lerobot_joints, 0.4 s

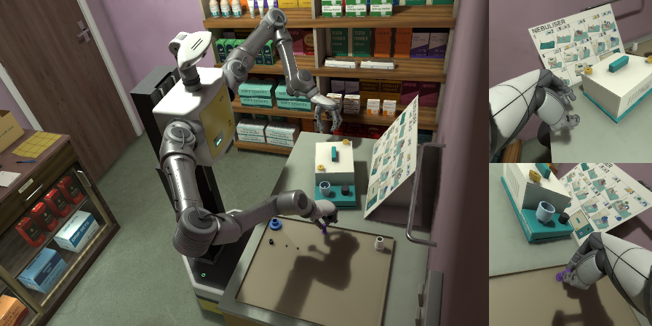R joints 67 71 -93 126 41 -30 45, 561 -180 50, 2 3 -100, 66 75 4, 0, tips 16 38 134, 17 61 135, 7 47 76, -11 44 68. L joints 42 100 -83 142 -3 -30 116, 462 288 110, 9 -36 -93, -99 3 -11, 31, tips 15 -27 134, 26 -74 135, 7 -74 135, -11 -44 71. Torso joints 665. Base. Camera 832 -1061 1168, -39 65 -65, 91 37 -18
{"right_j1.pos": 66.9, "right_j2.pos": 71.4, "right_j3.pos": -93.4, "right_j4.pos": 125.7, "right_j5.pos": 41.2, "right_j6.pos": -30.4, "right_j7.pos": 44.8, "right_grip.pos": 0, "right_thumb_x.pos": 16.5, "right_thumb_y.pos": 37.9, "right_thumb_z.pos": 133.8, "right_index_x.pos": 17.2, "right_index_y.pos": 61.1, "right_index_z.pos": 135.4, "right_middle_x.pos": 6.9, "right_middle_y.pos": 46.9, "right_middle_z.pos": 76.5, "right_ring_x.pos": -11.0, "right_ring_y.pos": 43.8, "right_ring_z.pos": 68.0, "left_j1.pos": 41.8, "left_j2.pos": 99.6, "left_j3.pos": -83.0, "left_j4.pos": 141.5, "left_j5.pos": -2.7, "left_j6.pos": -29.5, "left_j7.pos": 116.3, "left_grip.pos": 30, "left_thumb_x.pos": 14.8, "left_thumb_y.pos": -27.3, "left_thumb_z.pos": 133.6, "left_index_x.pos": 25.9, "left_index_y.pos": -74.5, "left_index_z.pos": 135.2, "left_middle_x.pos": 6.7, "left_middle_y.pos": -74.3, "left_middle_z.pos": 134.8, "left_ring_x.pos": -10.9, "left_ring_y.pos": -43.5, "left_ring_z.pos": 70.9, "t1.pos": 665.0, "forward.pos": 0.0, "left.pos": 0.0, "turn_left.pos": 0.0}

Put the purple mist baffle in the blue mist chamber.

{"right_j1.pos": 73.0, "right_j2.pos": 72.6, "right_j3.pos": -95.3, "right_j4.pos": 128.4, "right_j5.pos": 45.6, "right_j6.pos": -31.2, "right_j7.pos": 44.5, "right_grip.pos": 0, "right_thumb_x.pos": 17.3, "right_thumb_y.pos": 51.3, "right_thumb_z.pos": 129.4, "right_index_x.pos": 19.2, "right_index_y.pos": 47.1, "right_index_z.pos": 130.4, "right_middle_x.pos": 6.9, "right_middle_y.pos": 47.1, "right_middle_z.pos": 71.5, "right_ring_x.pos": -11.0, "right_ring_y.pos": 44.8, "right_ring_z.pos": 63.0, "left_j1.pos": 41.7, "left_j2.pos": 99.6, "left_j3.pos": -83.0, "left_j4.pos": 141.5, "left_j5.pos": -2.8, "left_j6.pos": -29.5, "left_j7.pos": 116.4, "left_grip.pos": 30, "left_thumb_x.pos": 14.6, "left_thumb_y.pos": -27.2, "left_thumb_z.pos": 133.6, "left_index_x.pos": 25.8, "left_index_y.pos": -74.2, "left_index_z.pos": 135.3, "left_middle_x.pos": 6.7, "left_middle_y.pos": -74.4, "left_middle_z.pos": 134.7, "left_ring_x.pos": -10.9, "left_ring_y.pos": -43.5, "left_ring_z.pos": 71.0, "t1.pos": 665.4, "forward.pos": 0.0, "left.pos": 0.0, "turn_left.pos": 0.0}
